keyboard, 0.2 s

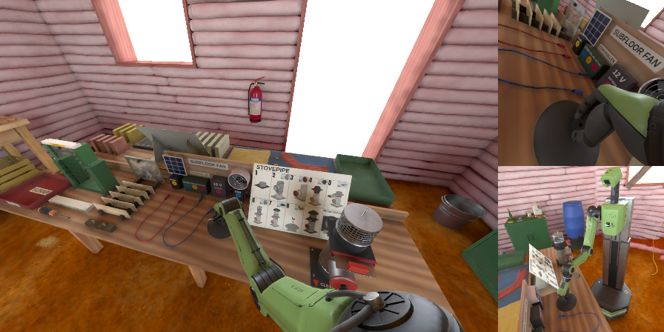R -134 695 502, 0 100 0, -48 0 88, 19, tips 15 28 124, 24 61 125, 6 63 125, -10 40 60. Base. Head -26 36. Camera 732, 0 59 81, 100 0 0

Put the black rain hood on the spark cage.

> r2 x15 ring 0 1 -2
